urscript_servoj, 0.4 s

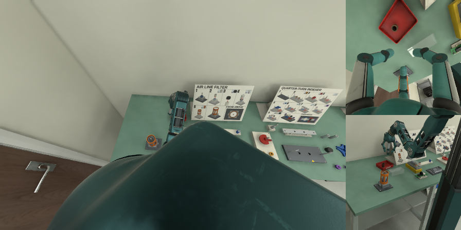R joints 66 21 97 18 -82 154, 302 -410 1031, 0 0 -100, -80 60 0, 50, tips 0 -33 152, 29 17 152, -29 17 152. Torso joints 840. Base. Camera 69 -54 1718, 29 -40 -87, -81 -59 0
servoj([1.1476, 0.3709, 1.6904, 0.3209, -1.4387, 2.6918])
rq_move(169)
set_thumb([0.000, -0.033, 0.152])
set_index([0.029, 0.017, 0.152])
set_middle([-0.029, 0.017, 0.152])
set_torso([0.840])
set_base([0.000, 0.000, 0.0000])

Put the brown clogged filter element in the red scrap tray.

halt
